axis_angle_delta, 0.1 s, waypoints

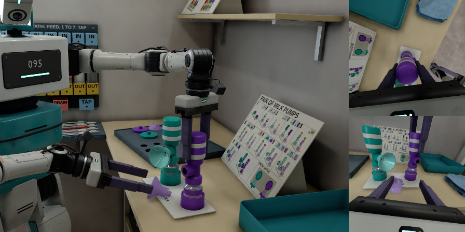R 461 97 83, 70 64 -31, 66 -75 -4, 90. L 579 169 172, 1 -1 -100, -27 -96 1, 59. Base. Camera 999 -733 529, -46 85 -25, 87 49 3

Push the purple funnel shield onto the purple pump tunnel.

right position: -3.9 3.2 -2.2; rotation: -0.26 0.22 -0.94 17.6
left position: -0.1 0.2 -1.0; rotation: 0.10 0.98 0.15 0.7; gripper: 4.6
base: 0.0 0.0 0.0
